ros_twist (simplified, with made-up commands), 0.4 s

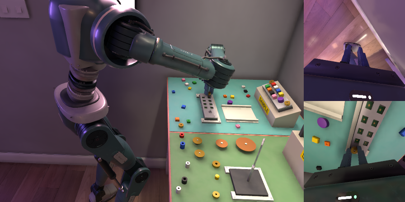R 510 -177 840, 0 0 -100, -100 9 0, 20. L -7 320 404, -3 -1 -100, 100 1 -3, 21. Base. Camera -250 -831 1454, 45 68 -57, 84 -54 1

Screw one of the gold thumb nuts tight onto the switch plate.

right_twist: {linear: {x: 0.000, y: 0.000, z: 0.000}, angular: {x: 0.00, y: 0.00, z: -0.80}}
right_gripper: {position: 0.035}
left_twist: {linear: {x: 0.000, y: 0.000, z: 0.000}, angular: {x: 0.00, y: 0.00, z: 0.00}}
left_gripper: {position: 0.021}
cmd_vel: {linear: {x: 0.000, y: 0.000}, angular: {z: 0.000}}
